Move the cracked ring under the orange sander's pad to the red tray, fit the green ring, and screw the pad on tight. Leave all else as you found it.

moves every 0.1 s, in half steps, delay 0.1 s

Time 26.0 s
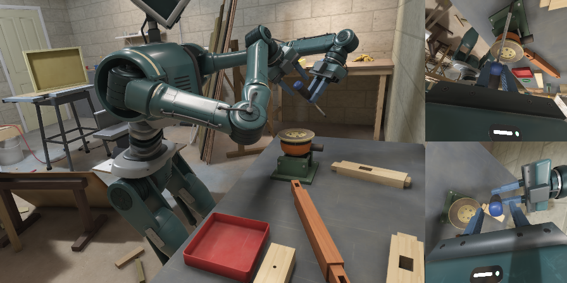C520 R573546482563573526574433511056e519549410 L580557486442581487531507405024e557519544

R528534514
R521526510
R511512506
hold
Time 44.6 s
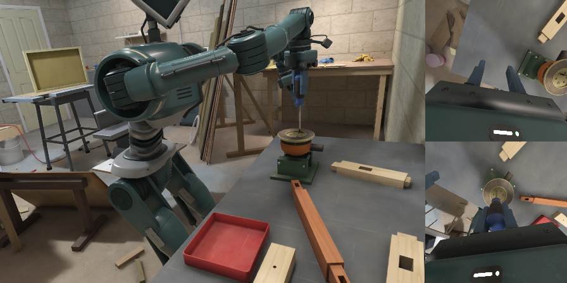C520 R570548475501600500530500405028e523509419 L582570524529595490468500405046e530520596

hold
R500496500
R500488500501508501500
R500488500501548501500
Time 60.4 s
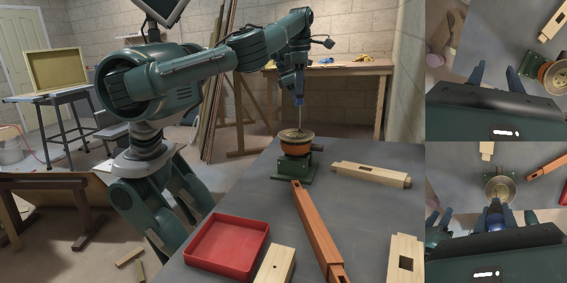C520 R570547475501600500476500403028e523508419 L582570524529595490468500405046e530520596

hold
R500502500
hold
R499500501
R499496501
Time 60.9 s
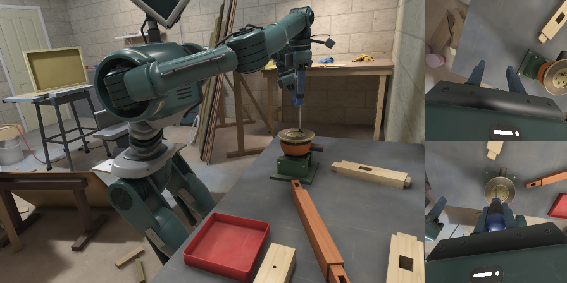C520 R570547475500600500488500401028e523508419 L582570524529595490468500405046e530520596

R499490501
R497484500
R482482499e496482490
R469484497500508500500e491474477
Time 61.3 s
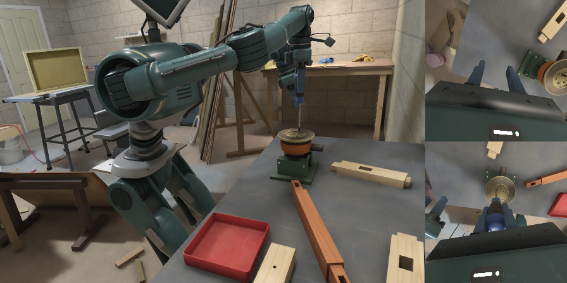C520 R569545475500600501488501401028e523507418 L582570524529595490468500405046e530520596

R475490497500544500500e491476480
R487496499500584500500 L500500500
R497498500500606503500
R499500499500610503500
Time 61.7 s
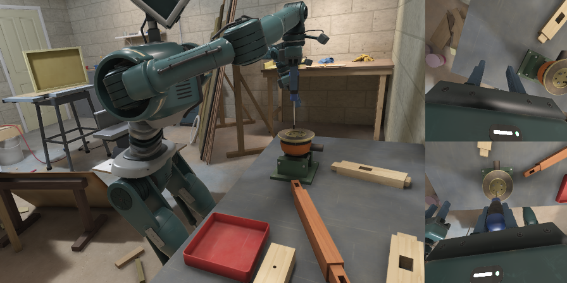C520 R565543475500600500451500413028e522503416 L582570524529595490468500405046e530520596

R497500497500610500500
R496500499500610500500
R496498499500608500500
R497500497500608500500
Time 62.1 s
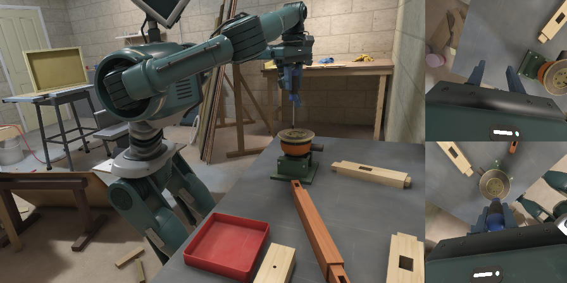C520 R564543475500600500406500465028e521501415 L582570524529595490468500405046e530520596

R497500497500610500500
R497500500500610500500
R496498501500612500500
R496498501500610500500
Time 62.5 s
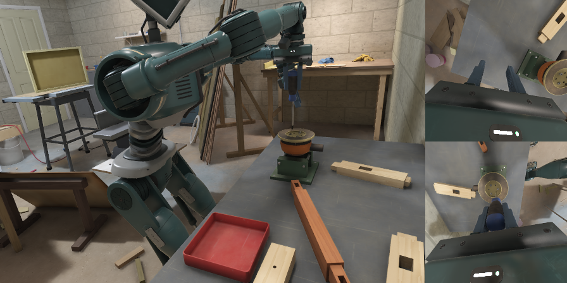C520 R564544474500600500409500541028e520499414 L582570524529595490468500405046e530520596

R496500499500610500500
R496500499501610501500
R497500500500610500500
R496498501500610500500
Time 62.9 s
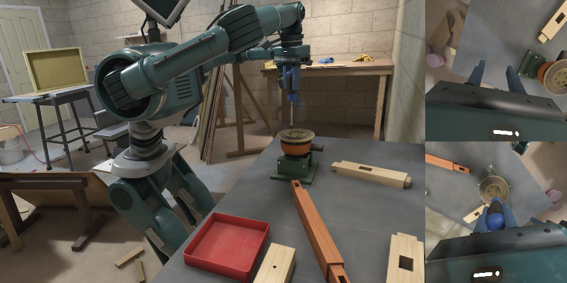C520 R563543474500600500465500594028e519496414 L582570524529595490468500405046e530520596

R496498501500610500500
R497500500501610501500e490476504
R499500501500610500500
R497498503500610500500
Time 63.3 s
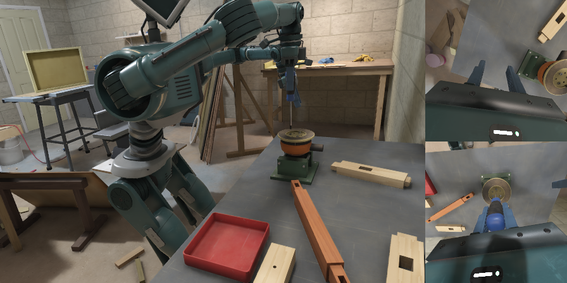C520 R562543474500600500550500586028e517491415 L582570524529595490468500405046e530520596

R497498503500610500500
R497500500501610501500
R499500499501610501500
R500498500500602500500
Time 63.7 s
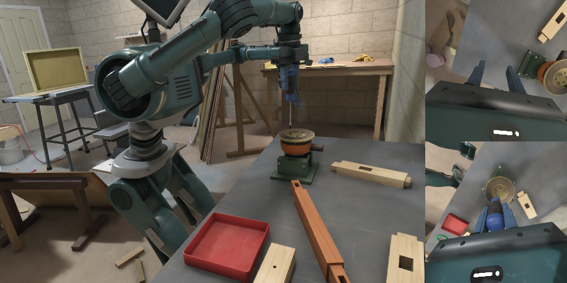C520 R562543475500600500597500525028e515487416 L582570524529595490468500405046e530520596

R500498500500566500500
R500500500
hold
R500500500500500500500
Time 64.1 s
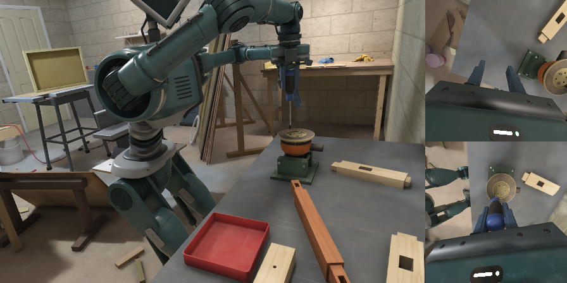C520 R562543475500600500599500486028e514485417 L582570524529595490468500405046e530520596

hold
hold
R500512500
R500522500
R500526500
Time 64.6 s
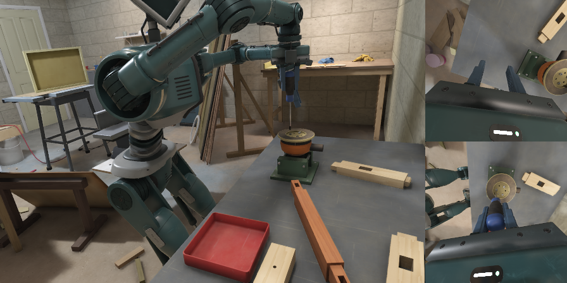C520 R562545475500600500599500486028e515486417 L582570524529595490468500405046e530520596

R500522500500494500500
R500514500500454500500
R500508500499410501500
R500506500499388501500
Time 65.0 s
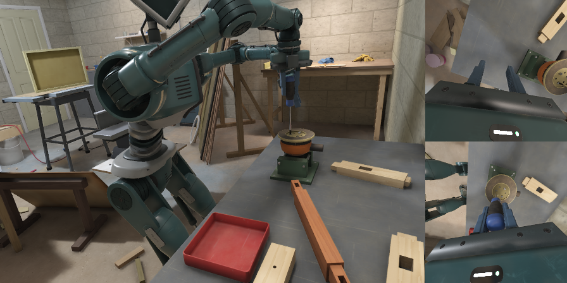C520 R562548475501600500599499517028e516489416 L582570524529595490468500405046e530520596

R499506499500382500500
R499506499500382500500
R499506499500382500500
R501506499499382501500
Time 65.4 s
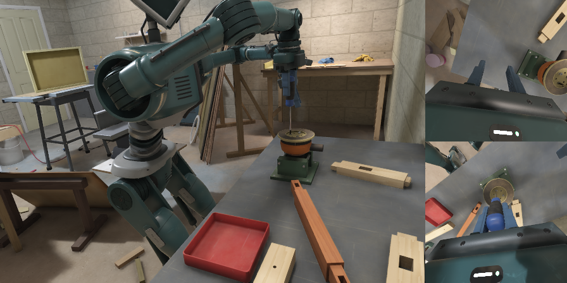C520 R562548475501600500563499578028e517492414 L582570524529595490468500405046e530520596

R500506497499380501500
R500504497499382501500
R499504499500382500500
R500504500499382501500
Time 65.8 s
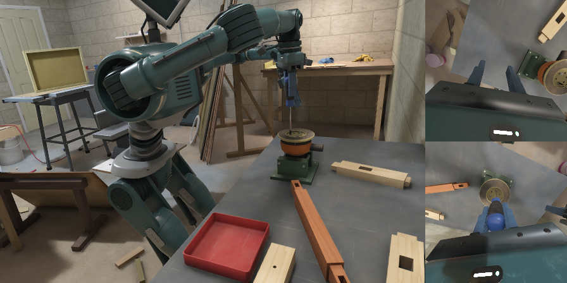C520 R562548475501600500474500596028e519498413 L582570524529595490468500405046e530520596

R500504500499382501500
R501504499499382501500
R501504499500382500500
R500504500500382500500
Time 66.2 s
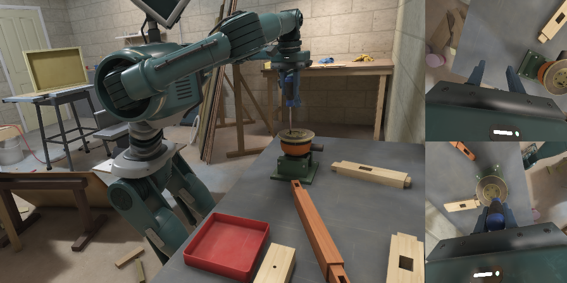C520 R562548475501600500416501554028e520500413 L582570524529595490468500405046e530520596

R500504500499382501500
R500504500499382501500
R500504500499382501500
R500504500500382500500e501506499
